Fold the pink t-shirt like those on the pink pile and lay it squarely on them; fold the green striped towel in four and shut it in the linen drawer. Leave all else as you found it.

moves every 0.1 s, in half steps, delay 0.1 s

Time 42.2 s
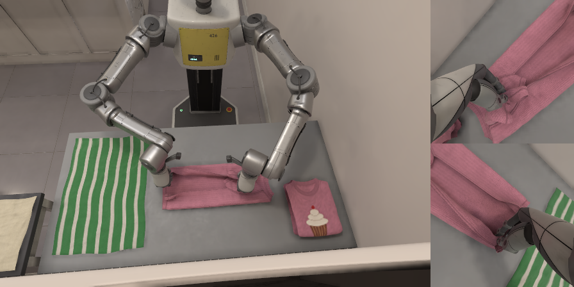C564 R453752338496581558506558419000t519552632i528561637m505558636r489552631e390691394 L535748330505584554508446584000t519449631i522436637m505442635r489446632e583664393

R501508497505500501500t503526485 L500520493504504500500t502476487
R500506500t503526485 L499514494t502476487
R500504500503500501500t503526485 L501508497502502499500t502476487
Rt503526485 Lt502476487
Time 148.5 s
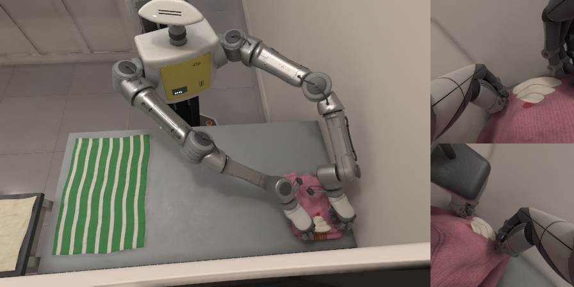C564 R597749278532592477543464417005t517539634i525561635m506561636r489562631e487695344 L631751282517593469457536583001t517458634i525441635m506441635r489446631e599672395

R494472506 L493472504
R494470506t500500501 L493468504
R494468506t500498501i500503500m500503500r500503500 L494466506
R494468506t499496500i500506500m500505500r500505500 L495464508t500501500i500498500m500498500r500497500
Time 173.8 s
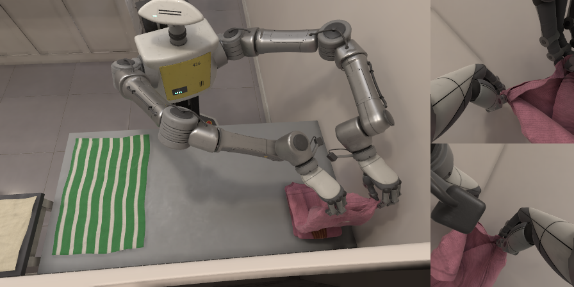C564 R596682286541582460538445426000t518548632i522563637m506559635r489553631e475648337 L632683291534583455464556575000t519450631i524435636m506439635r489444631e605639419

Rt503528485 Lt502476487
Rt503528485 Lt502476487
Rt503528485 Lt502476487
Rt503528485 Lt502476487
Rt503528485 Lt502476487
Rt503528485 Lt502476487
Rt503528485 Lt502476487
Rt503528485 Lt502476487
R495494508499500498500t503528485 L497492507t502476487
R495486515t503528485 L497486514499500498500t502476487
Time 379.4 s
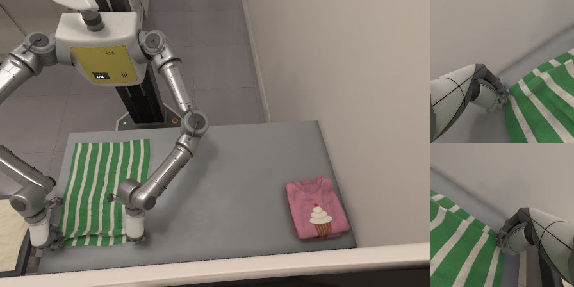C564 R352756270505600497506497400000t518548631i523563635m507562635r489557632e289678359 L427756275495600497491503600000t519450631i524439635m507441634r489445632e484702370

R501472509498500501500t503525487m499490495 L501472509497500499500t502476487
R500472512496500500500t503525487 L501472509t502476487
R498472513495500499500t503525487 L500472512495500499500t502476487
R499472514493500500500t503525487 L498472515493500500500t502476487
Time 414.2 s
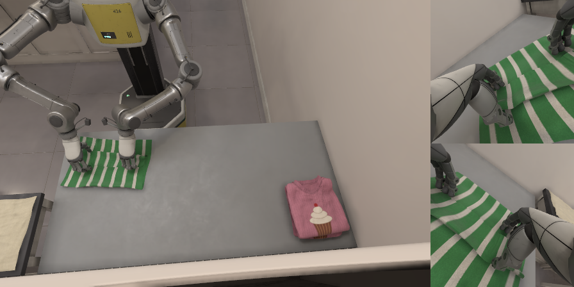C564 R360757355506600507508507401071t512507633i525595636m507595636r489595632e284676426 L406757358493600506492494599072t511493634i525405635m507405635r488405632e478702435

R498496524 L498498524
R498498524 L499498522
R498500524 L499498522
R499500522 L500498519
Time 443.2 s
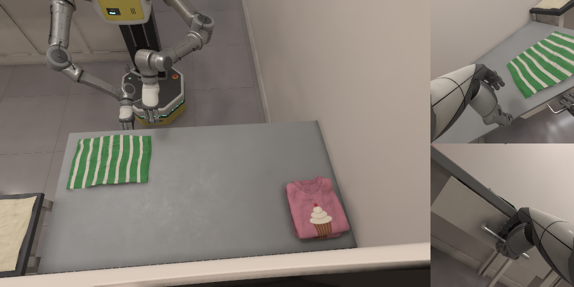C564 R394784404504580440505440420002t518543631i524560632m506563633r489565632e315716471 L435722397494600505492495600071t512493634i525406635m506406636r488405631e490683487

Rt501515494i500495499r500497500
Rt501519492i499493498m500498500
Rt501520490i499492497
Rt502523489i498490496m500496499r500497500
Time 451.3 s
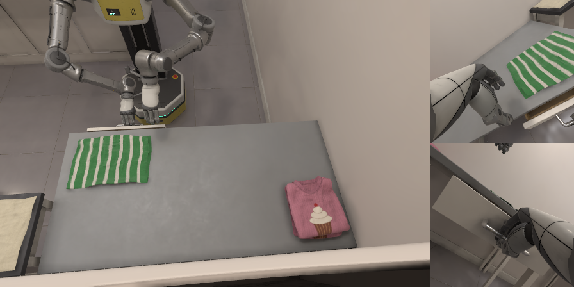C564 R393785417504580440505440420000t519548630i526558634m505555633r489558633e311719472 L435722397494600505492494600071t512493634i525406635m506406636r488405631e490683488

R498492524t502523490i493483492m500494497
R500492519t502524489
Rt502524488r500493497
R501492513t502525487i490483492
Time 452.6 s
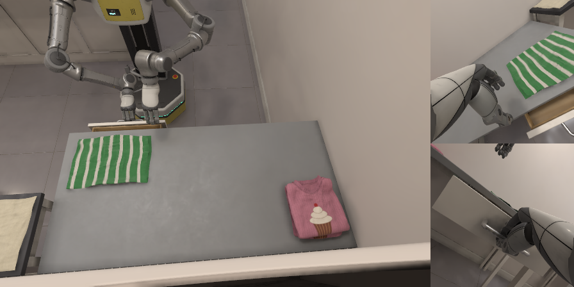C564 R392785424504580440505440420000t518548632i523557635m506554633r488557632e311720472 L435722397494600505492494600071t512493634i525406635m506406636r488405631e490683488

R499494540t502527486
R497494542t502527486
R498494543t502527486e504506502
R499494545t501527486i497479489
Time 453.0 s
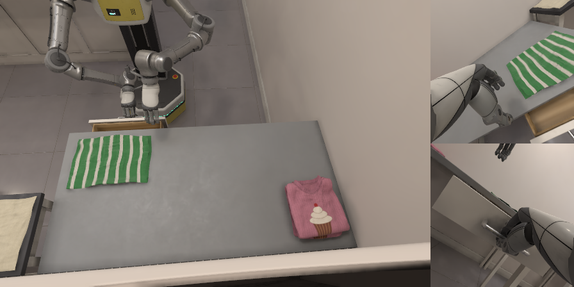C564 R392785430504580440505440420000t518549632i523557635m506554633r488557632e310721473 L435722397494600505492494600071t512493634i525406635m506406636r488405631e490683488

R498494546t501527486m500494497r501493497
R499494548t501527486
R499494548t501527486i495480490r500494498
R500494547t501527486e506510506
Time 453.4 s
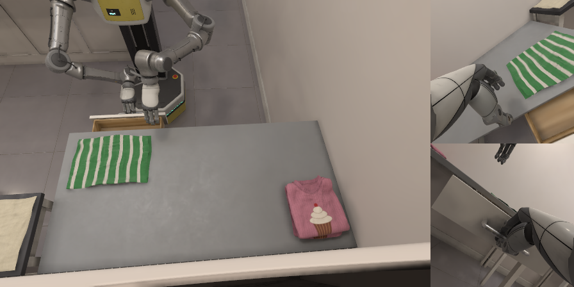C564 R391785436504580440505440420000t518549632i526557634m506554633r489557632e309723474 L435722397494600505492494600071t512493634i525406635m506406636r488405631e490683488

R499494548t501527486i495479490e508508505
R499496548t501527485r501493497
R499496545t501527486i496478489r501492497
R498496543t501527486r500493497
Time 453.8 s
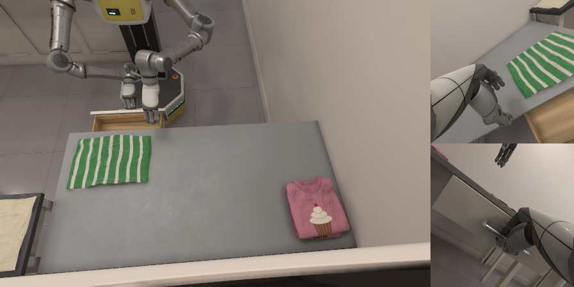C564 R391785443504580440505440420000t518549632i524558635m506554633r489557633e310725475 L435722397494600505492494600071t512493634i525406635m506406636r488405631e490683488

R500496542t501527486
R501496539t500527485
R500496538t500528485e507508503
R501496537t500528485
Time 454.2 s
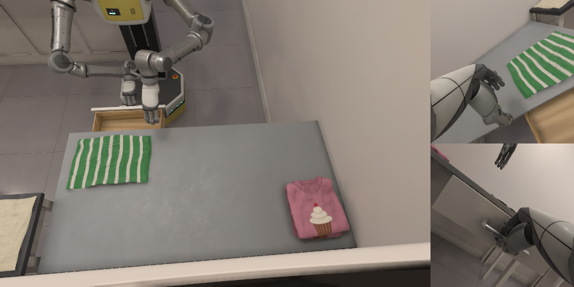C564 R391785449504580440505440420000t519549632i526557635m506554633r488557633e310727477 L435722397494600505492494600071t512493634i525406635m506406636r488405631e490683488

R500496535t500528485
R500496531t500528485
R501496528t500528485
Rt500528485
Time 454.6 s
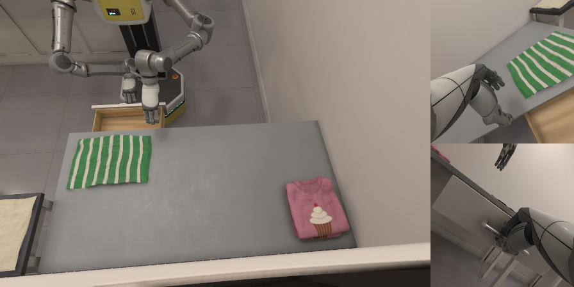C564 R390785453504580440505440420000t519549632i526557635m506554633r488557633e310729477 L435722397494600505492494600071t512493634i525406635m506406636r488405631e490683488

Rt500528485r501494498
Rt500528485m500494497
Rt500528485i494478489
Rt500528485
R503496520t500528485
R501496525t500528485
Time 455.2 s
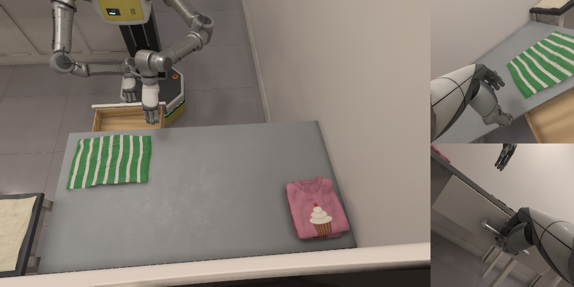C564 R390785453504580440505440420000t519549632i526557635m506554633r489557633e310729477 L435722397494600505492494600071t512493634i525406635m506406636r488405631e490683488

R501496532t500528485
R500496535t500528484e508506502
R501496537t499528484
R500496535t499528484
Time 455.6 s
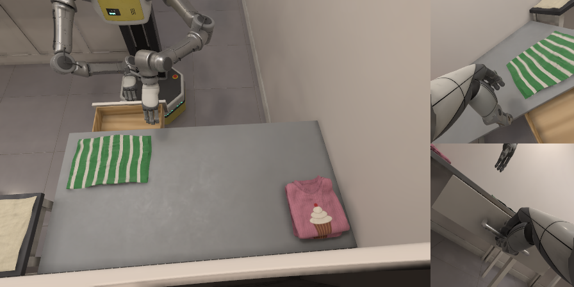C564 R390785457504580440505440420000t519549632i525557635m506554633r489557633e311730478 L435722397494600505492494600071t512493634i525406635m506406636r488405631e490683488

R500496535t499528484
R500496535t499528484e498524515
R500496535t499528484e494528520
R500496531t499528484e494524518
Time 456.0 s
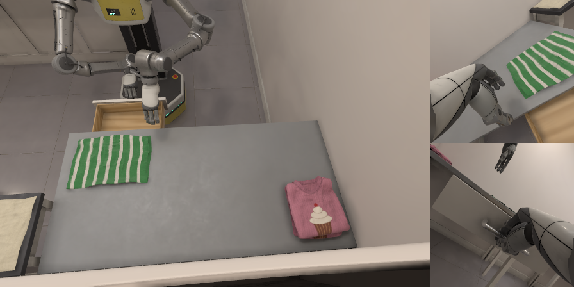C564 R390785461504580440505440420000t519549632i526558635m506554633r489558633e311733479 L435722397494600505492494600071t512493634i525406635m506406636r488405631e490683487

R500496523t499528484e497516511
Rt499528484m500495497
Rt499528484i495477488
Rt499528484r500494498
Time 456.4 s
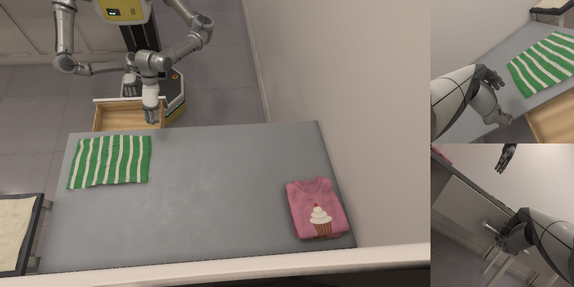C564 R390785463504580440505440420000t519549632i525558635m506554633r489558633e310736482 L435722397494600505492494600071t512493634i525406635m506406636r488405631e490683488

R501496513t499528484i495477488
R501496518t499528484e500510507
R501496525t499528484r500495498e497518514
R500496531t498528484e495524519
R501496532t498528484e495524519
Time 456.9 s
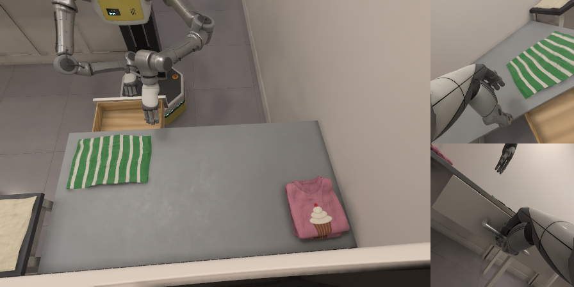C564 R389785465504580440505440420000t519550631i525558635m507554634r488558634e309738483 L435722397494600505492494600071t512493634i525406635m506406636r488405631e490683487

R499496533t498528484e496526521
R500496535t498528484e496526521
R500496535t498528484e497526523
R499496533t498528484e497526523
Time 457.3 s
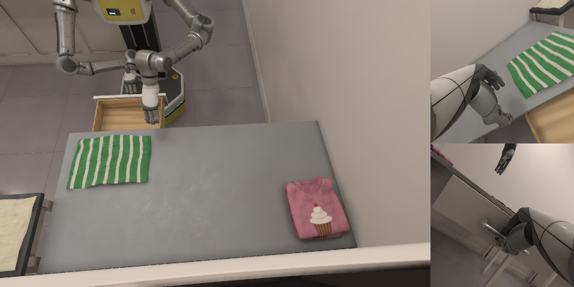C564 R389785469504580440505440420000t519550631i525558635m507554634r488558634e308742487 L435722397494600505492494600071t512493634i525406635m506406636r488405631e490683488

R500496531t498528484e497524523
R501496528t498528484e496522521
Rt498528484
Rt498528484
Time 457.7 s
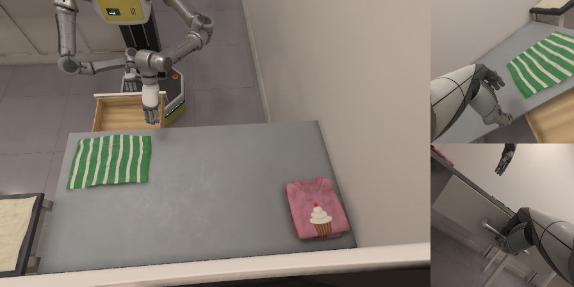C564 R389785472504580440505440420000t519550631i525558635m507554634r488558634e306747491 L435722397494600505492494600071t512493634i525406635m506406636r488405631e490683487

R501496513t498528484m499495498
Rt498528484
Rt498522489i496482492m500496498r500496499
R500498507t499508497i499494498m500499499r500499500e497506507
R499498503t500499500i501500500m501500500r500500499e491510512
R498498504i501500500m500501500r500500499e491514515
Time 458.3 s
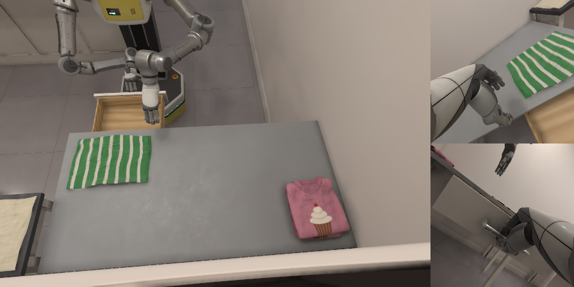C564 R389785472504580440505440420000t518549632i525559636m506554634r488558634e306747491 L435722397494600505492494600071t512493634i525406635m506406636r488405631e490683487

Rt500501499i500499499m500500499e491514515
R498498508m500500499e493514516
Rt500500499i500500499m500502500r500502500e493514516
R499496510t499496500i500505500m500506500r500505500e494514518
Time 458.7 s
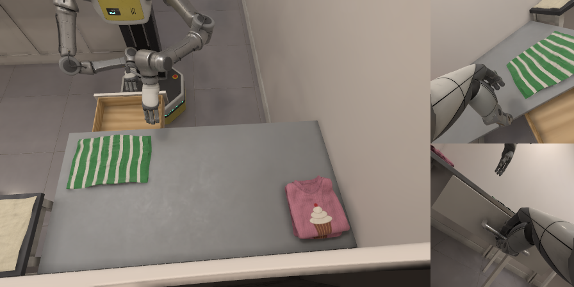C564 R389785473504580440505440420000t518547632i525560635m506556634r488559634e304750494 L435722397494600505492494600071t512493634i525406635m506406636r488405631e490683487

R498494513t499495501i499503500m500506500r501503499e493516519
R498494513t498491502i499505500m500509500r501507499e493516519
R497496511i499503500m500506500r501505497e494516518
R498492513t498491501i499506499m500508500r500506497e495514519
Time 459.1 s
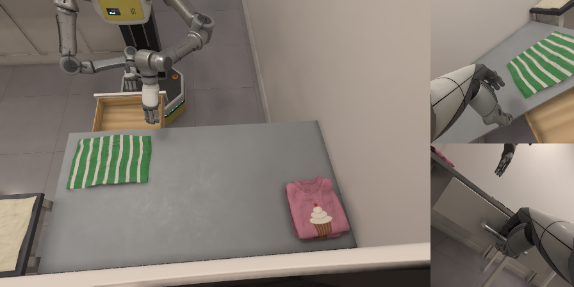C564 R389784474504580440505440420010t517540633i525566635m507566635r489567633e303753498 L435722397494600505492494600071t512493634i525406635m506406636r488405631e490683487

R498488513t499495501m500505500r500504497e495514519
R498486515t499493501i500506500m500506500r500506498e497514518
R498484515i500505500m500501500r500502500e497514518
R499480517503500501500t499493500i501505500m500502500r500503501e499512517
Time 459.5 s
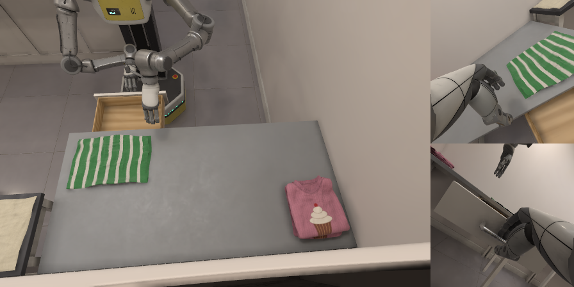C564 R389782476504580440505440420025t515532634i524573635m507574635r489574630e302756502 L435722397494600505492494600071t512493634i525406635m506406636r488405631e490683487

R499476517507500500500t499497499i501500500m500500501r500500502e497512518
R496466509510500501500t499495500i501502501m500503501r500503501e495514519
R495460503510500501500t500498500i500500501m500502500r500501500e495516522
R493456497510500501500t499496500i500503500m500504499r500503500e496516524
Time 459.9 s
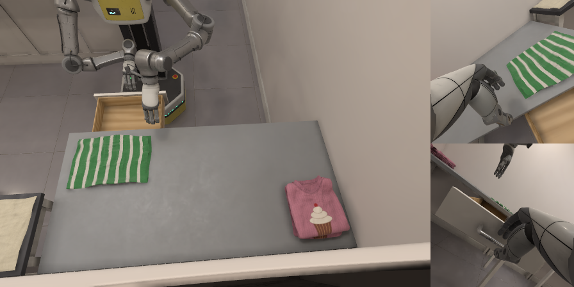C564 R388776479503583445506445417033t515526634i525576636m507575636r489576631e302759506 L435722397494600505492494600071t512493634i525406635m506406636r488405631e490683487

R492454495512498500500t500499500i500500499m500501500r500501500e498516524
R490452492512498500500t499497500i500503500m500503500r500504500e502516522
R489452490512498500500t500499500i500502500m500501500r500502500e507516519
R488450488513498502500t499497500i500503500m500503500r500503500e510512517
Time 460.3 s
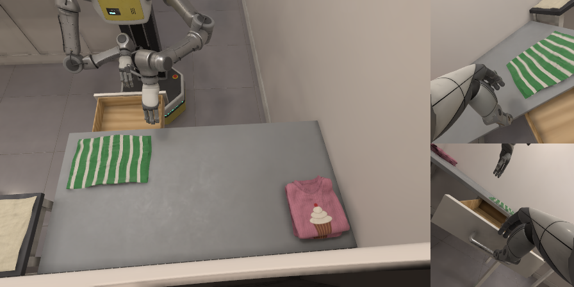C564 R387767477504588452507452412039t514523634i525578635m507578635r489579631e301763510 L435722397494600505492494600071t512493634i525406635m506406636r488405631e490683487

R486450485513496502500t500499500i500501500m500501500r500501500e512510516
R483450480514494501500t500497500i500503500m500503500r500502500e512508512
R481452476514494501500t500499500i500501500m500501500e514508508
R482452474512492500500t500497500i500502500m500503500r500502500e518508506
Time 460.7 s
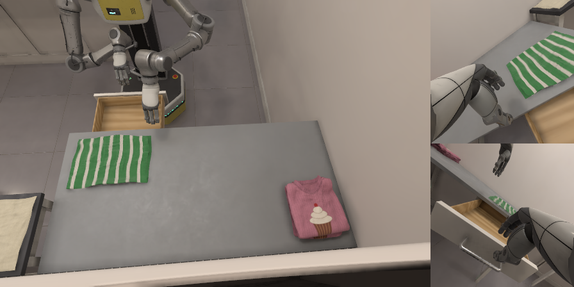C564 R384758474504593462510462408044t514521634i525581635m507581635r489581631e304765514 L435722397494600505492494600071t512493634i525406635m506406636r488405631e490683487

R481456472512492500500m500501500e517504501
R480460470510492501500t500498500i500502500m500502500r500502500e510496489
R481462469510490501500e499484475
R482466467508490502500t500498500i500502500m500502500r500502500
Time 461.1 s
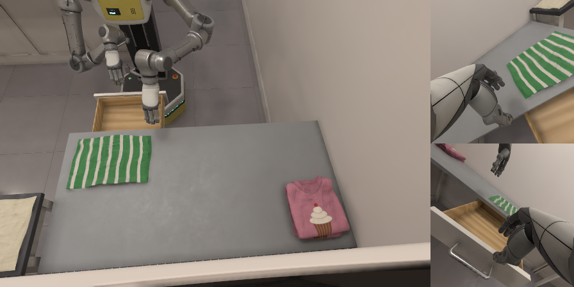C564 R381749468506595471516470406048t513519634i525583635m507583635r489583631e307766514 L435722397494600505492495600071t512493634i525406635m506406636r488405631e490683487

R481468465507490500500
R481472465507490500500t500498500i500502500r500502500
R481472465505490501500m500501500
R482476462505490501500t500499500m500501500
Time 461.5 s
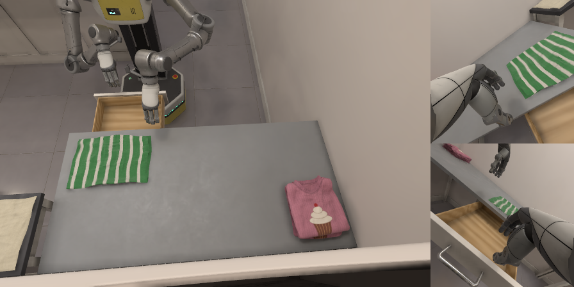C564 R377744461507597478524477406051t513517634i525585635m507584635r489585631e306761508 L435722397494600505492495600071t512493634i525406635m506406636r488405631e490683487

R484480465504490500500t500499500
R489488478
R494494494500498500500
hold
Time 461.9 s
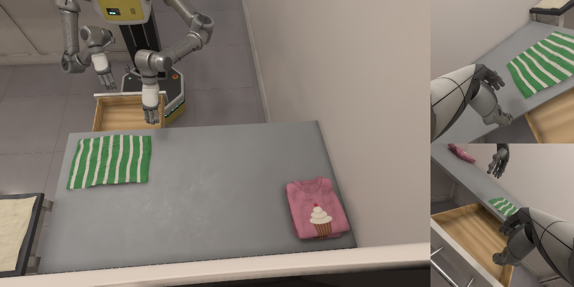C564 R375741455508598481529479406053t513516634i525585635m507585635r489586631e303758504 L435722397494600505492494600071t512493634i525406635m506406636r488405631e490683487

hold
R497496490500496500500i500501500m500501500
R494492478501492502500t500499500r500501500
R490488469503488501500
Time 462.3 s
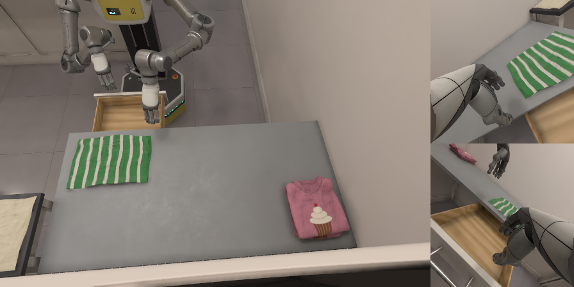C564 R374740454508598481531480407053t513516634i525586635m507586635r489586631e302758503 L435722397494600505492495600071t512493634i525406635m506406636r488405631e490683487

R489486467503488501500t500499500i500501500m500501500r500501500 L498498504
R488488465503488501500 L497498511500496500500
R489486462503486501500t500499500i500501500r500501500 L498498520497490499500
R489484460504484500500 L498496527497486499500
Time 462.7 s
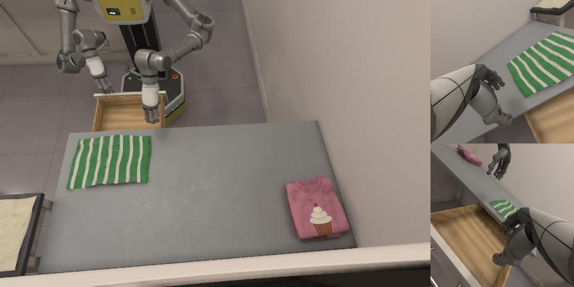C564 R372738446508598484539482410055t513515634i525586635m507587635r489587631e299754500 L434722398494600505490495599071t512493634i525406635m506406636r488405631e490683488

R489484460504484500500t500499500i500501500m500501500r500501500e477472477 L496496528497486499500
R488486458503484501500t500499500r500501500 L495496531497484499500
R489486455503482501500t500499500i500501500m500501500r500501500 L494498532499482498500t500499500i500501500m500501500
R490486452503480501500t500499500i500501500m500501500r500501500 L490498534499480498500
